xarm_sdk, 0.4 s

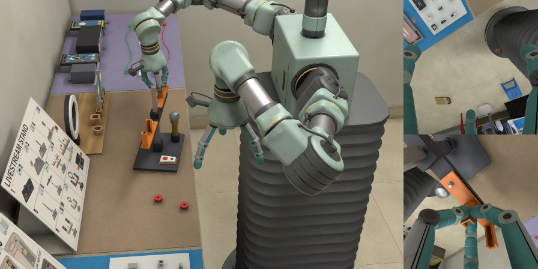R 464 -253 1007, -11 -6 -99, 20 -98 3, 1, tips 0 -9 144, 6 3 143, -8 6 144. L 303 349 1189, 0 0 -100, 0 -100 0, 142, tips 0 82 147, 71 -41 147, -71 -41 147. Base. Camera 433 1345 1959, -6 -81 -59, -100 8 -1
right.set_servo_cartesian([464.5, -252.9, 1007.5, 178.0, 6.7, 11.1])
right.set_gripper_position(9)
right.move_thumb(0.0, -9.1, 143.8)
right.move_index(6.2, 3.4, 143.2)
right.move_middle(-8.3, 5.6, 144.4)
left.set_servo_cartesian([302.9, 349.3, 1188.7, 179.9, 0.1, 0.1])
left.set_gripper_position(850)
left.move_thumb(0.0, 82.0, 146.6)
left.move_index(71.1, -41.0, 146.5)
left.move_middle(-71.1, -41.0, 146.5)
base.move(0.0, 0.0, 0.0)

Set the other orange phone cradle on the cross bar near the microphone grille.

right.set_servo_cartesian([465.8, -253.9, 1005.3, 178.0, 6.7, 12.6])
right.set_gripper_position(166)
right.move_thumb(-1.0, 15.9, 125.8)
right.move_index(-17.9, -6.5, 126.0)
right.move_middle(23.6, -19.4, 107.4)
left.set_servo_cartesian([303.0, 349.5, 1188.6, 179.9, 0.2, 0.1])
base.move(-0.1, 0.0, 0.0)
